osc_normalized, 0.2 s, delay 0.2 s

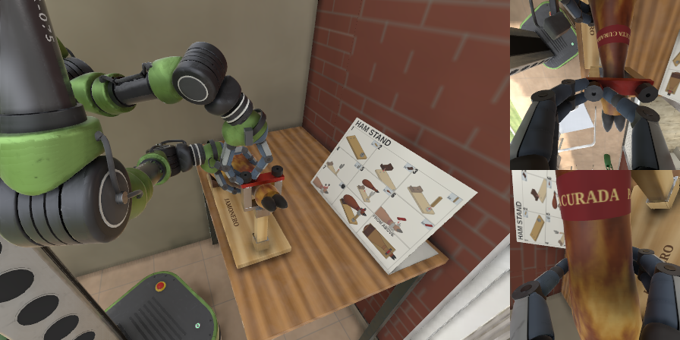R 408 -205 193, 58 -51 -64, -70 8 -70, 78, tips 0 -43 145, 12 50 147, -12 56 146. L 302 -300 305, 0 0 -100, 79 -62 0, 18, tips 0 18 144, 12 -17 146, -12 -17 146. Base. Camera -18 -585 646, 62 50 -61, 63 -78 0

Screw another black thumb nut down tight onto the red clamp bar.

[0.000, 0.000, 0.000, 0.000, 0.000, 0.000, -0.01, 0.000, 0.000, 0.000, 0.000, 0.000, 0.000, 0.000, 0.000, 0.000, 0.000, 0.000, 0.003, 0.000, 0.001, 0.078, 0.94, 0.000, 0.066, 0.025, 0.000, -0.054, 0.019, 0.000, -0.057, 0.019, 0.000, 0.000, 0.000]
